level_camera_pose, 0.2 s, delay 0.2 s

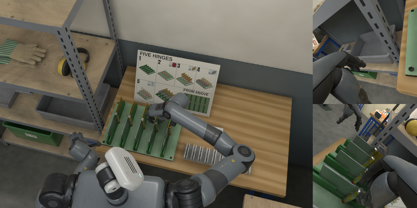R -44 1407 725, 0 100 0, -96 0 26, 18, tips 17 30 124, 25 64 125, 6 65 125, -13 40 66. L -409 1480 626, 0 100 0, 48 0 -88, 96, tips 17 13 122, 29 -106 123, 6 -107 125, -18 -107 121. Base. Camera 1537, -3 86 50, 100 3 0
R489852431500600500404500526018t500500500i500500500m500500500r500500500 L398870407500600500548500412096t500500500i500500500m500500500r500500500 B500500500

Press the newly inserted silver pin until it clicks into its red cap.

R489853431500600500404500526020t500499500i500501500
